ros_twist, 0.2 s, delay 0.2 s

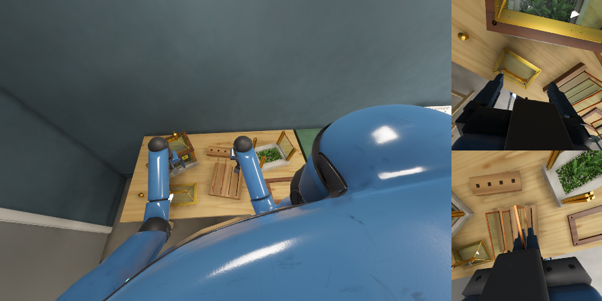R 416 -281 233, 20 -12 -97, -51 -86 0, 7. L 532 50 218, 0 0 -100, 0 -100 0, 94. Base. Camera 92 -32 957, 48 -25 -84, -46 -89 0

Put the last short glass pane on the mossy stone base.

right_twist: {linear: {x: 0.045, y: -0.201, z: 0.091}, angular: {x: -0.01, y: -0.03, z: 0.36}}
right_gripper: {position: 0.000}
left_twist: {linear: {x: 0.000, y: 0.000, z: 0.000}, angular: {x: 0.00, y: 0.00, z: 0.00}}
left_gripper: {position: 0.094}
cmd_vel: {linear: {x: 0.000, y: 0.000}, angular: {z: 0.00}}
